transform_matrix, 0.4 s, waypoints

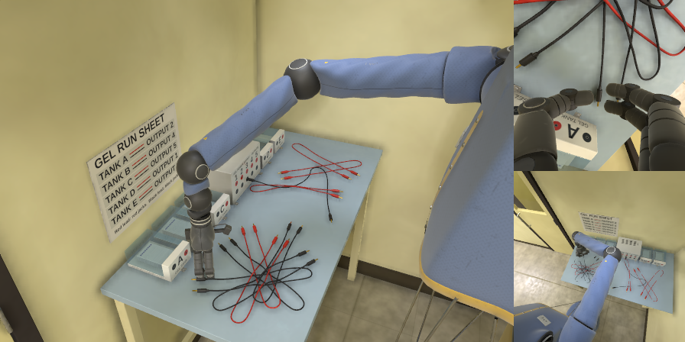R 748 145 50, -4 5 -100, -56 83 6, 17, tips 0 -20 159, 15 19 160, -15 19 160. Base. Camera 136 843 1016, 43 -71 -55, -86 -51 -2
matrix: -0.830 -0.556 -0.038 0.748 -0.557 0.829 0.046 0.145 0.006 0.059 -0.998 0.050; gripper: 0.017; thumb: 0.000 -0.020 0.159; index: 0.015 0.019 0.160; middle: -0.015 0.019 0.160
base: 0.000 0.000 0.000

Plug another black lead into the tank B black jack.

matrix: -0.836 -0.548 -0.034 0.746 -0.549 0.834 0.052 0.148 0.000 0.062 -0.998 0.004; index: 0.015 0.019 0.161
